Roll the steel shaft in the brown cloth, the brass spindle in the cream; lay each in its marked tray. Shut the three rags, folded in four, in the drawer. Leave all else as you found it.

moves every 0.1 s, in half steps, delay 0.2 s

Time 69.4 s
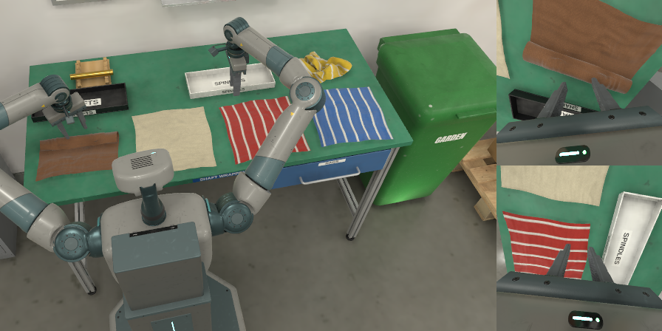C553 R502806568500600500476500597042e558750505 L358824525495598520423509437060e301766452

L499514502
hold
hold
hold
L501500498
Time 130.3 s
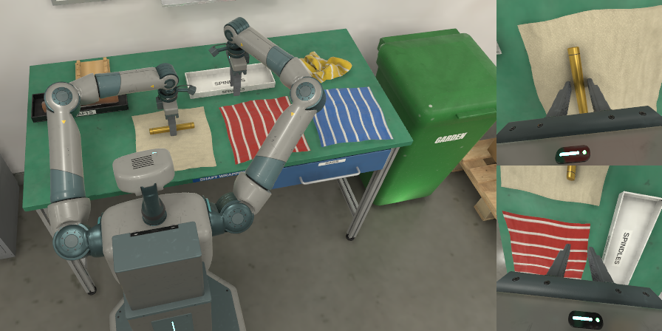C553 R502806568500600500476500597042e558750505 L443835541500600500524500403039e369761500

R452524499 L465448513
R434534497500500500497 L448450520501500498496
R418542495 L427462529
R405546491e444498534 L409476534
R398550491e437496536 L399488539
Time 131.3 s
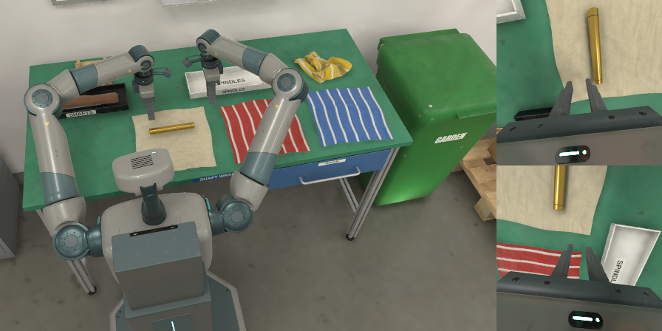C553 R477820567501600500476500597032e544750514 L421824550501600500524499403032e355760496

R462544493 L471530508
R474538495 L480530505
R483528495 L489524501
R489520495 L494518500
R493512496
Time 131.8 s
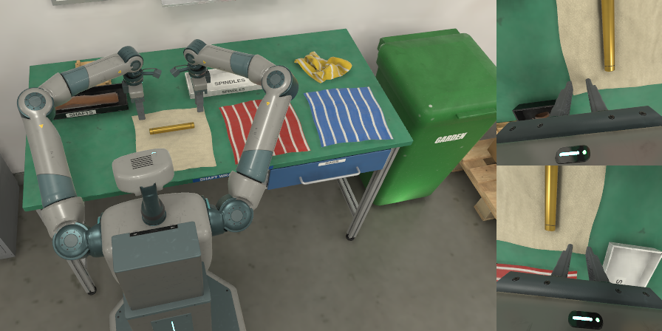C553 R467830566500600500476500597032e537752518 L412829554501600500524499403032e349764496

hold
hold
hold
hold
R499500498 L499500498
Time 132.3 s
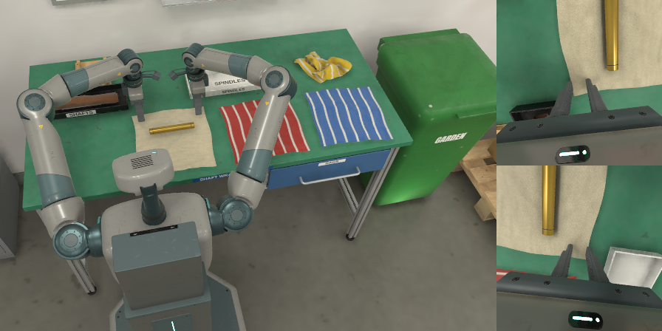C553 R465833566500600500476500597032e536753519 L412832554501600500524500403032e349765496

R499502498 L499502498
R498506499 L499508498
R498510499 L499510498
R500510500 L499512498
R499508498 L501508498
R499504498 L501506498
hold
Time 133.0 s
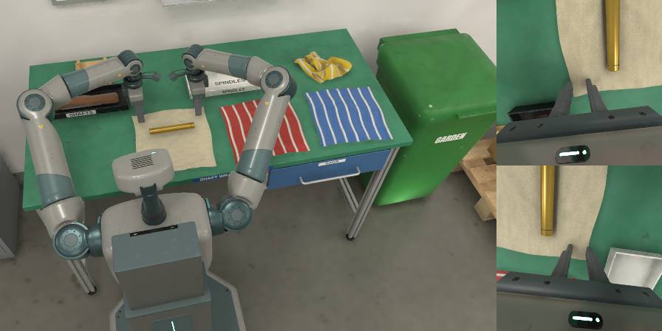C553 R465834566500600500476500597032e536754520 L412834554500600500524500403032e348766496

hold
hold
L499498498
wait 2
R501500498 L499500498
R501504498 L499502498
R501506498 L499506498
R499508498 L499506498
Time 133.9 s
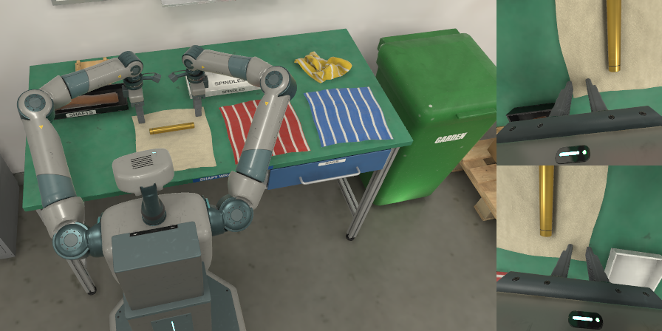C553 R465835566500600500476500597032e536754520 L412835554500600500524500403032e348766496

L501508498
L500508500
R501506498
L500506500
hold
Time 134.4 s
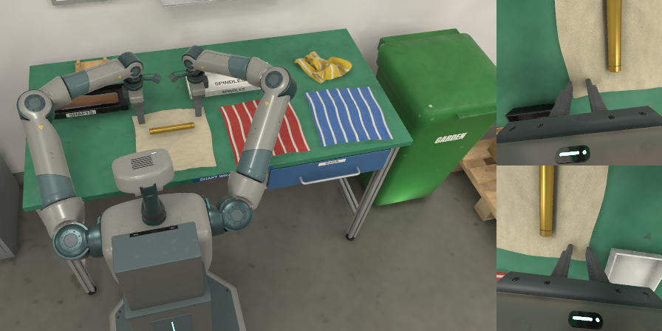C553 R465835566500600500476500597032e536754520 L412835554500600500524500403032e348767497

R501504498500500500495 L501504498500500500495
R501506496
R501504496500500500496 L500504494500500500496
R502504494 L500504492
R502504492500500500496 L500504492500500500496
R501506490 L500504492
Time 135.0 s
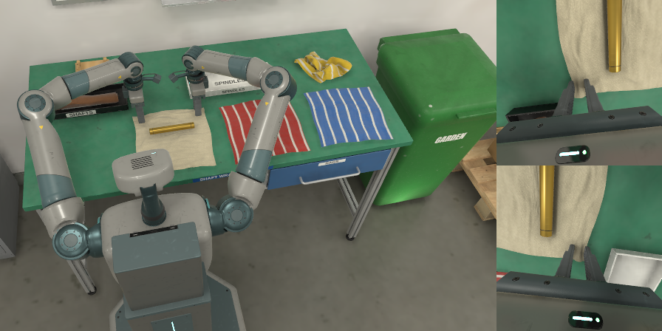C553 R465835566500600500476500597024e536754520 L412835554500600500524500403024e348767497

R500504492500500500496 L500504492500500500496
R502504492 L500504492
R502506492500500500496 L500504492500500500496
R502506492 L500504492
R502504492500500500497 L500504492500500500497
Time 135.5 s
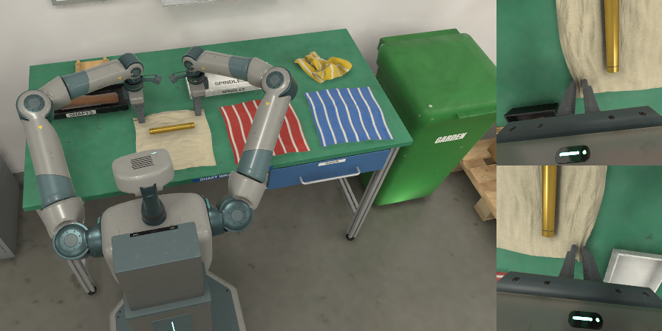C553 R465835565500600501476499597016e537754520 L412835553500600500524500403016e348766496

R502504492 L500504492
R502504492500500500497 L500504492498500499497
R503506490 L500504492
R503506490 L500504492500500500495
R503504490 L501504490
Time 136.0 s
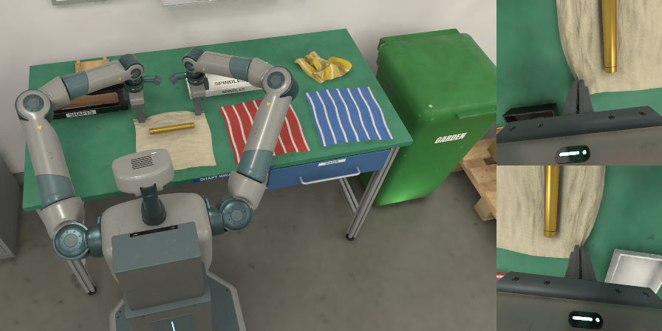C553 R466835564500600501475499597002e538754520 L412835552500600501524500403002e347766496

hold
R502506492
hold
L499504496
R503504497
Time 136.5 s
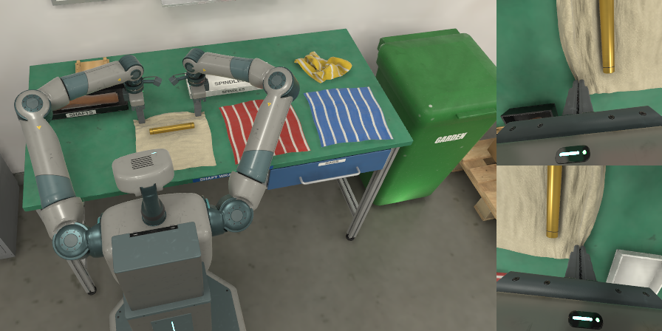C553 R466835563500600501475499597002e539754519 L413835551500600501524501403001e347766496

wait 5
R501502498 L499502496
R501498498 L499498496
R501490496 L500490494
R502482494 L500482492
R503472490 L501472490
R501466488 L502464486
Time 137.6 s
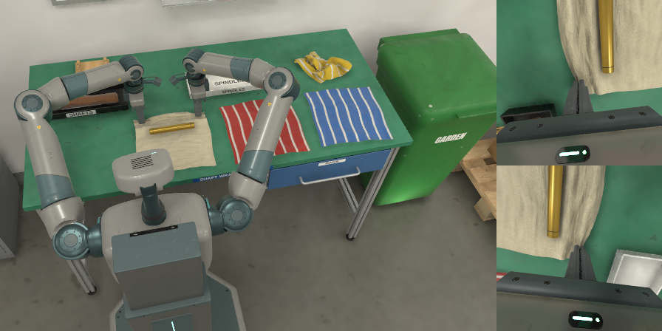C553 R466835562500600501475499597002e539754519 L413835550500600500524500403001e347766495

R503464484 L503464484
R504464480 L504464480
R504466478 L502468478
R505468474 L503468474
R506472473502500499500 L504470472502500501500
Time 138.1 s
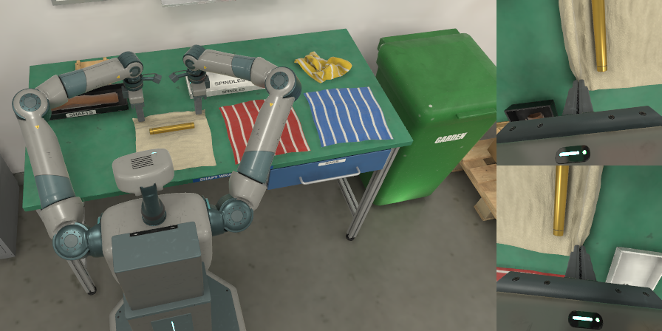C553 R467829560500600501476499597002e541751516 L413829548500600501524500403001e347762493

R507474471 L507474471
R507476469504500499500e514482479 L507478469504500501500
R508480467504500501500e517484478 L506480466506500502500
R507482469506500502500 L505482468
R507484471 L505484470506500502500
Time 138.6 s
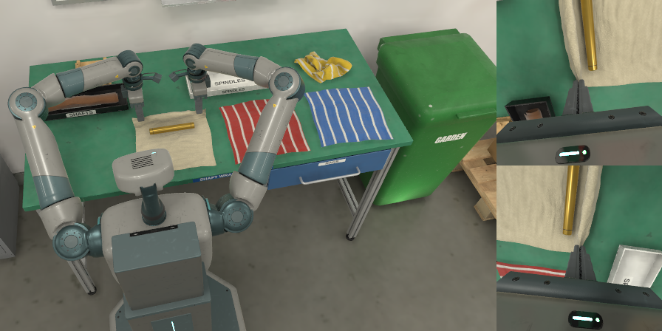C553 R468824555500600502476498597002e543748513 L414824543500600502524501403001e346759491

R503488476504500501500 L504488478
R501492484 L503492484
R501494490
hold
L499498496
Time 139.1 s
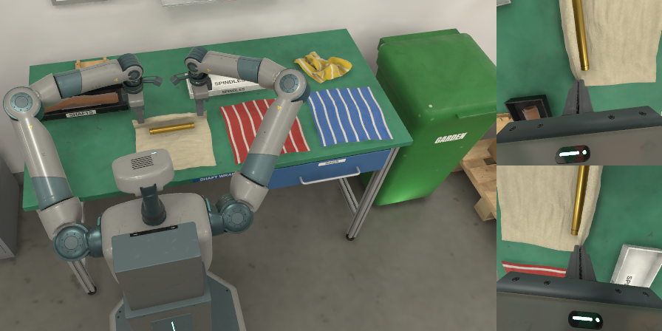C553 R469821550499600505475495597002e546746510 L415821538499600505524505403001e345756489

hold
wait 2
R499500496502500501500 L499498496502500501500
R500500494504500501500 L500500494504500501500
R501502488506500502500 L501502488506500502500
R503504484508500502500 L503504482508500502500
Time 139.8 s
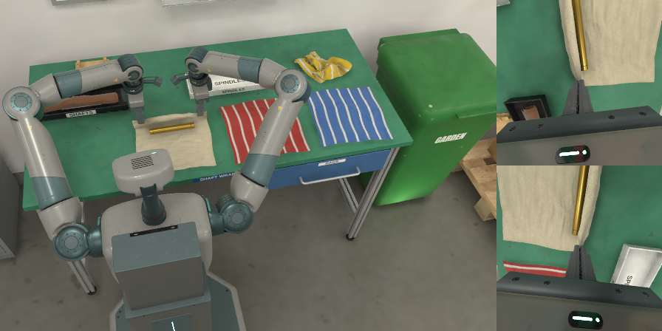C553 R469821550499600505475495597002e546746509 L416821538499600505524505403001e345756488

R504506478512500501500 L505506476512500501500
R505508474514500502500 L506508473514500502500e492484485
R506510473516500503500 L505512470516500503500e492482483
R506512473515500505500 L507512471516500503500
R505516474517500505500 L506516473516500503500
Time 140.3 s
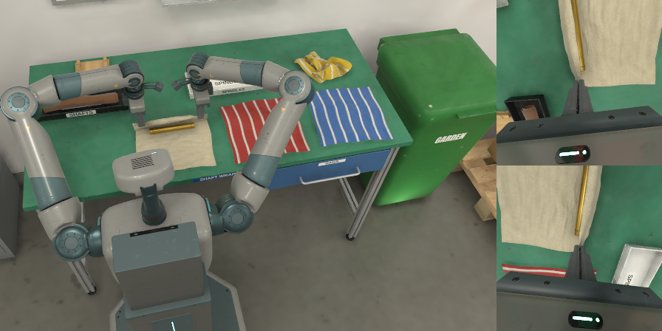C553 R470822547497599511476489596002e549745507 L416822535497599511524511404001e344754487

R505520476517500505500 L505520476515500505500
R504524480517500505500 L504524480517500505500
R503524482517500505500e520512497 L501526482519500506500
R503528484518500503500e520518504 L503528484519500506500
R502528486518500503500e518524509 L502528486518500503500
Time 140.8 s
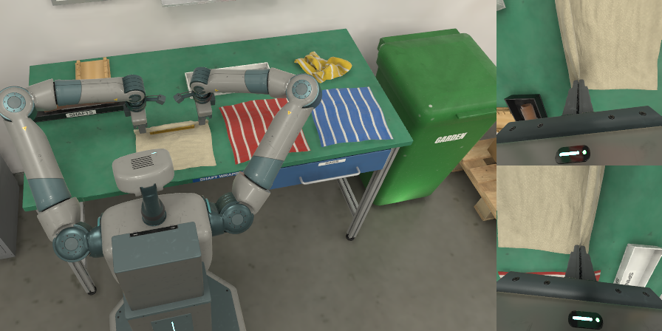C553 R471826543494597522476477594002e555745503 L417826530495598521524522405001e343750484

R501526490517500505500 L501526490516500503500
R500522494515500505500 L500522492514500502500
R499516496 L500516494512500503500
R499512496508500502500 L499512496
L499506498506500502500
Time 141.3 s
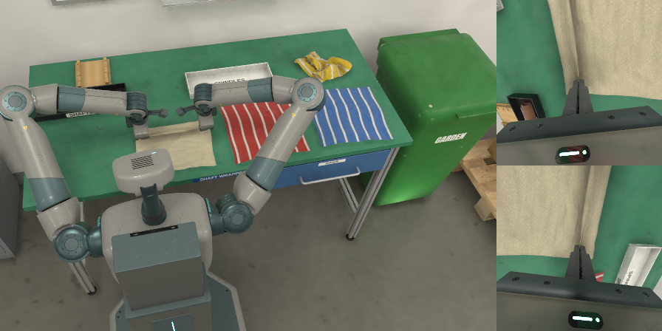C553 R472832541491594534477465591002e559749504 L418832528492594534523535409001e344749483

hold
hold
hold
hold
R499498496500500500505 L499498496500500500510
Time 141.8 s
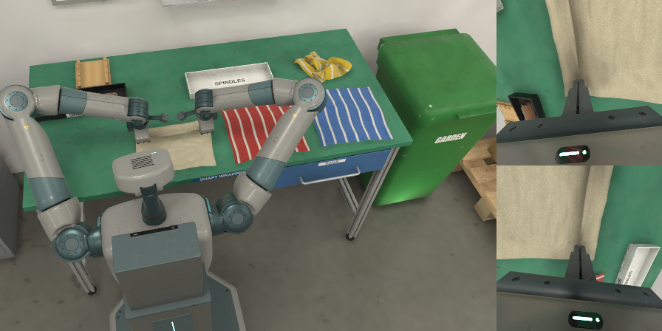C553 R472833541491593536478462590002e559749504 L418833528491593536522537410001e345749483

R500498494500500500508 L500498494500500500508
R500498492 L500498492
R501496490501500498505 L501498490500500500505
R501496490 L501498490
R501496490501500498505 L501498490500500500505
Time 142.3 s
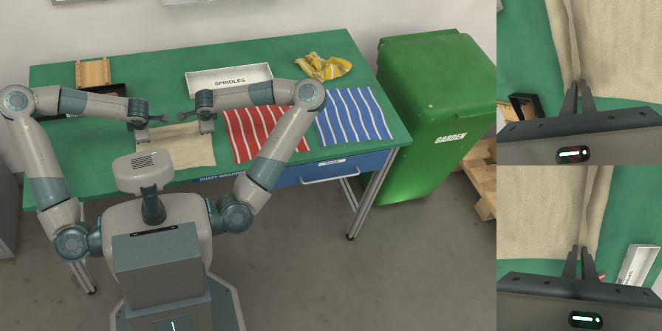C553 R472833540491593536478462590010e559749503 L418833527491593536522537410009e345748483

R500496492500500500500 L500496492
R500498492 L500496492
hold
hold
hold
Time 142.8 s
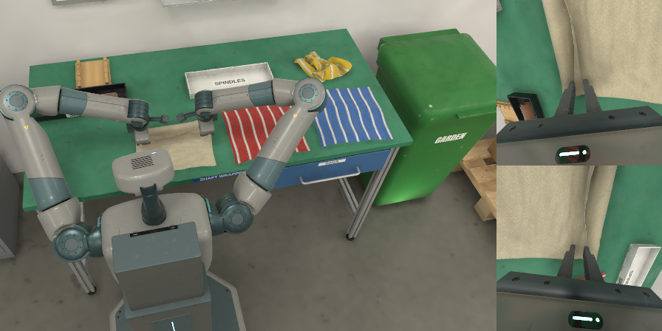C553 R472833539491593537477462590020e560749503 L419833526491593536522537410020e345748483

hold
R499494496 L499496496
R500490494498500499500 L500490492498500499500
R501480490494500498500 L501482488494500498500
R501472488490500497500 L500474485490500497500
R502462486488500497500 L494464484487500496500e486494485
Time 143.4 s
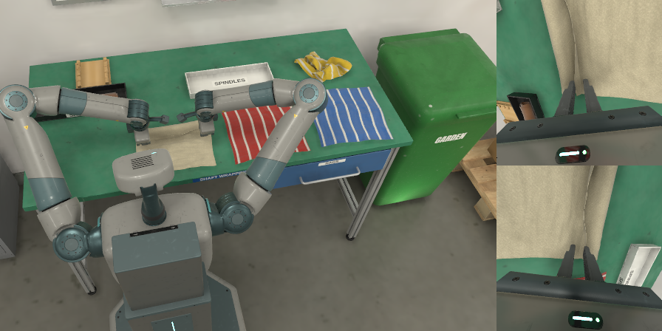C553 R472832538491593536477463590020e560749503 L419832525491593536522537410020e345748483

R500456485485500495500 L487456482485500495500
R500450487483498495500e490484493 L474450482483500495500
R496450491483496495506e487484496 L463448483483500495500
R493456494483488493500e482488503 L454452486483500495500
R488464497486480492508e480494511 L445458488484500497503
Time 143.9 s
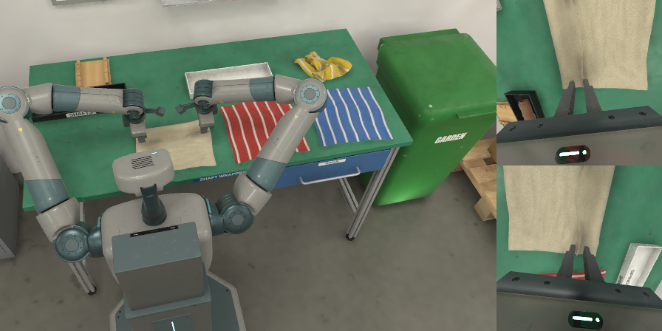C553 R473825536493596527476472593022e560747501 L417825522494596527523528407020e342746480

R483476495488470492500e476498518 L441466489486500498500
R478486496490462491509 L436472490488500499500
R474494495492456491500 L436476492490500497500
R474498497494452492508 L434478491492500498503
R474498497494452492500 L434480491492500498500
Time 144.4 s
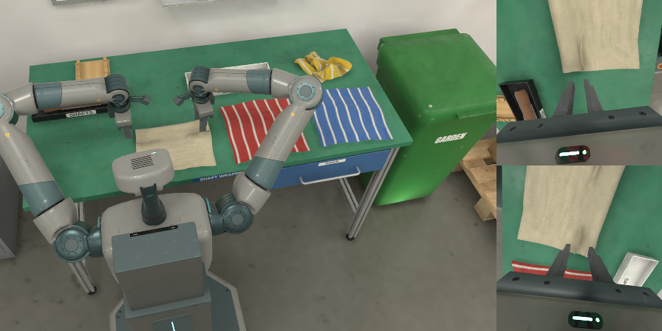C553 R470820535495598517457483588043e555746503 L405817520496599517524517404023e330748473

R472498496494452492509 L434480491492500500500
R474498497495452490500e465506525 L434480491490500499500
R474498497495450490507e465506525 L433480493492500500503e460514472
R474500497494450492500e465506525 L433480493492500498500e461514470
R472500496494450492506 L436480492492500498500
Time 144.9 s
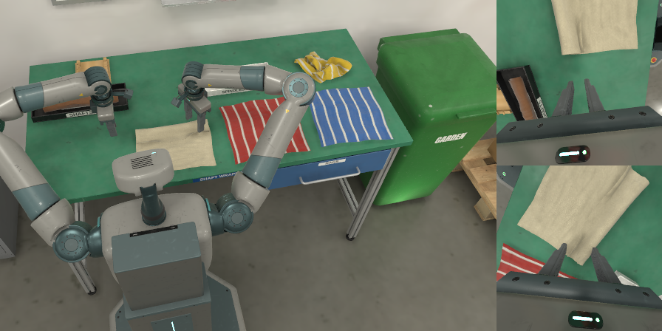C553 R465819535496599512432489572067e551747508 L393814519497599512524512404029e323751469

R472504496493452494500 L438482492492500498500
R470506495495452494505 L441486495
R468510495495452494500 L443488496494500500500
R466512496497450495504 L447490497496500501503
R466514496497450497500e464516529 L449492496496500501500
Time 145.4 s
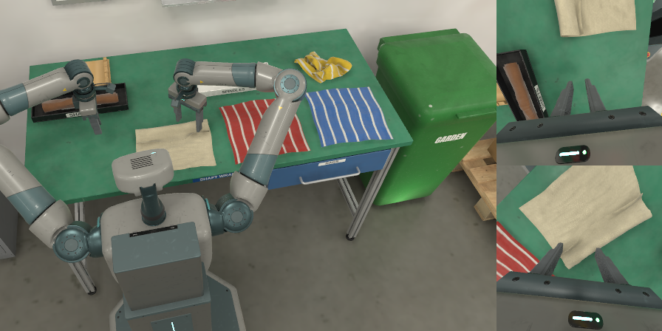C553 R460820535498600507412495546078e545749513 L381811518499600507524507403029e315754463

R464514496497450497504e465516527 L449494496496500499500
R466514496496450499500e465516525 L449494496496500499500
R466514496497450497505 L449492497496500499500
R466514496497450497500 L451492498496500499500
R466514496497452497503 L451492498496500501500
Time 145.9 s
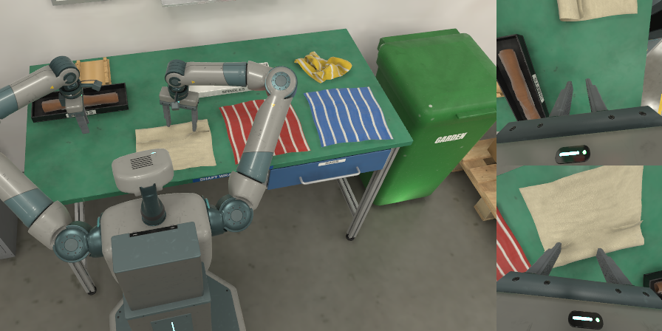C553 R453823534499600503401498514091e538751518 L371810518500600504524504403032e310757459

R468514497496454499500 L455494497496500501500
R472512496496460499500 L459494496496500501500e489506488
R480510498498468499500 L468496497
R486506498498478499500 L478496498
R492502498
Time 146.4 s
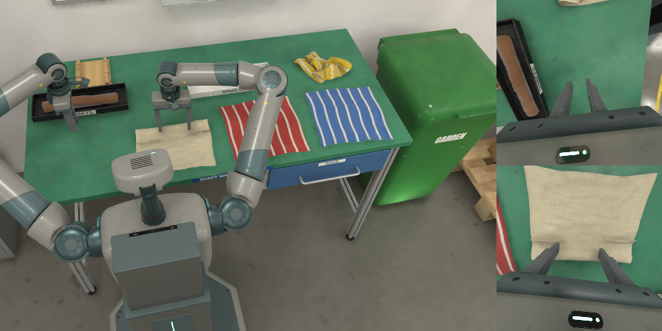C553 R446826534500600501401500483094e531755523 L361809518500600501524501403032e306760456

R497500497500494500500
R501498498 L501496498500500500500
hold
hold
L501498498
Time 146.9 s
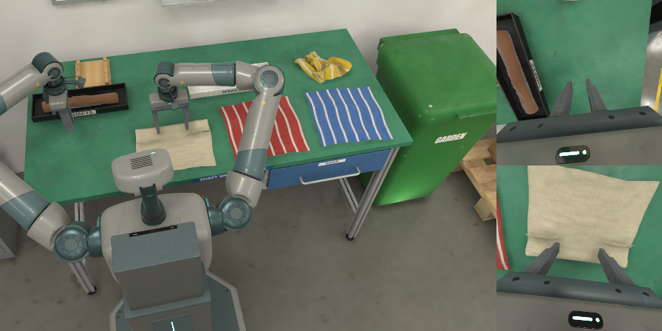C553 R445827534500600500403500476094e529756524 L359808518500600500524500403032e305760454

hold
hold
R502500499 L502500499
L504500499
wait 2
R502498499
hold
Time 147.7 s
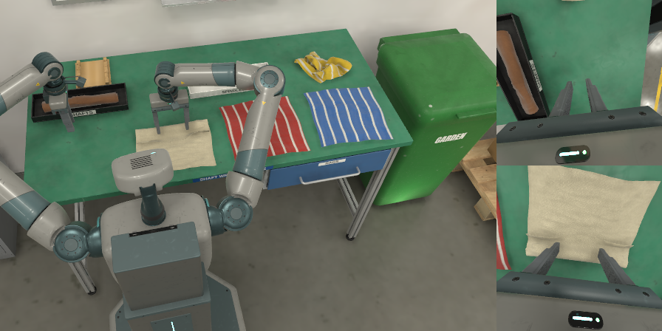C553 R445827534500600500403500476094e529757524 L359809518500600500524500403032e306760455

hold
R501502498
R501508498
R501516498
R502524499e496508505
R502528499
R502530499
R501524498
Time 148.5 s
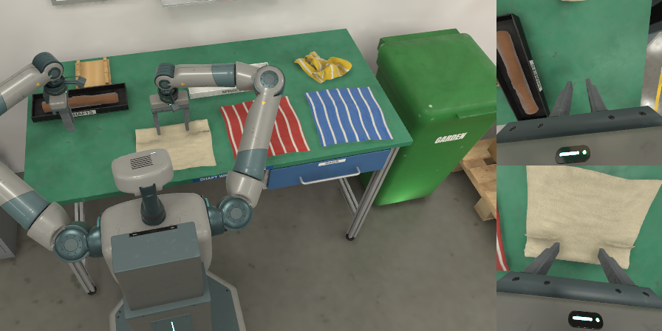C553 R445830534500600500403500476094e529758525 L359809518500600500524500403032e306760455

R501520498
hold
hold
hold
hold
